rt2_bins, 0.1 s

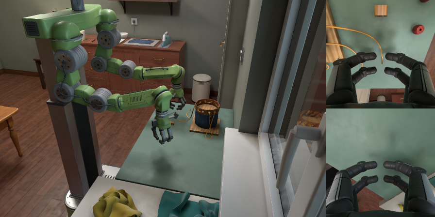R 500 -171 891, 0 0 -100, 71 -71 0, 11, tips 19 -14 131, 18 13 130, -18 14 130, -18 -14 130. L 486 228 856, 0 0 -100, -100 3 0, 17, tips 18 17 131, 18 -16 130, -18 -16 130, -18 16 130. Base. Camera 758 -1137 1638, -22 84 -49, 97 25 0

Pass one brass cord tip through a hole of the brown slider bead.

0 128 128 128 128 128 128 231 128 128 128 128 128 128 128 128 128 128 128 128 128 128 122 128 128 128 222 128 128 128 128 128 128 128 128 128 128 128 128 128 128 128
